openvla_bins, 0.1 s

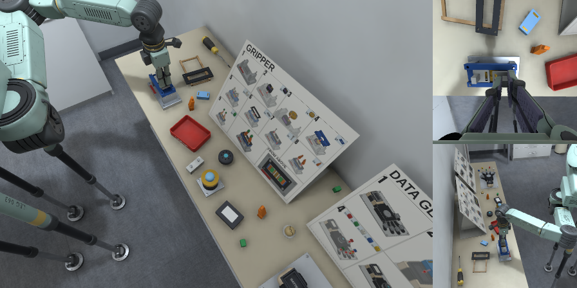R -186 -226 908, 0 49 87, 52 74 -42, 9. Base. Camera 784, 0 -49 -87

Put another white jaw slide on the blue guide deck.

128 129 130 128 128 128 1 128 128 128
